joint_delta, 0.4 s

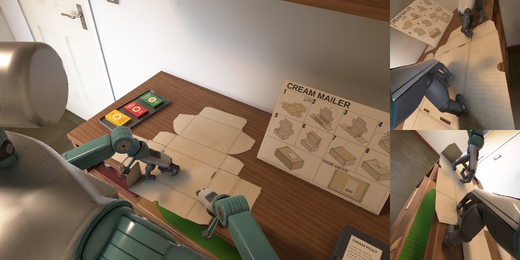R joints 25 53 -52 112 51 -39 -17, 399 -173 -1, 17 2 -98, 47 87 10, 30, tips 15 16 107, 16 78 108, 6 44 74. L joints 24 15 -39 98 31 -67 -10, 440 38 -1, 0 0 -100, -63 77 0, 30, tips 16 -16 107, 16 -78 107, 6 -44 74. Torso joints 373. Base. Camera -75 -425 847, 63 39 -68, 50 -86 -3

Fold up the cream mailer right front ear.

R504487501506484483516499t501501500i500500500m500500500 L498500499492502509495501t500501500i500500500m500500500 B500500500
